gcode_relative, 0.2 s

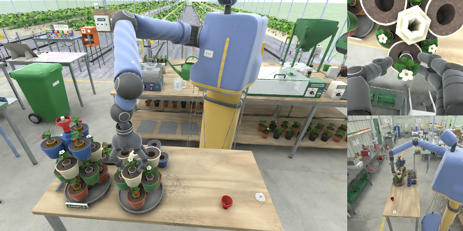R 939 -10 304, 0 0 -100, -61 79 0, 51, tips 0 -38 177, 15 36 179, -15 36 178. Base. Camera 1279 432 895, -70 -47 -54, -56 83 1

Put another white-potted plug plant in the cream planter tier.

G91 G1 X-0.3 Y-0.2 Z19.6 A0.0 B0.0 C0.0 S52.6
